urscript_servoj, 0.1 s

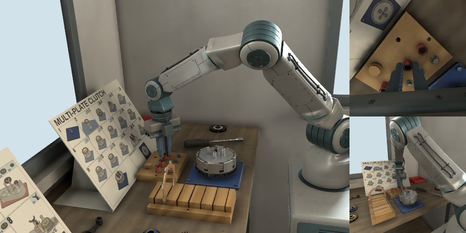R joints -43 39 -52 99 34 61 23, 572 53 877, -1 -1 -100, -70 -72 1, 16. Torso joints 412. Base. Camera 230 1056 1402, 27 -90 -35, -96 -26 -6
servoj([-0.7451, 0.6723, -0.9122, 1.7192, 0.5916, 1.0586, 0.4036])
rq_move(218)
set_torso([0.412])
set_base([0.000, 0.000, 0.0000])

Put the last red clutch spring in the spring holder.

servoj([-0.7418, 0.6773, -0.9074, 1.7229, 0.5965, 1.0505, 0.4007])
rq_move(232)
set_base([0.000, 0.000, 0.0003])
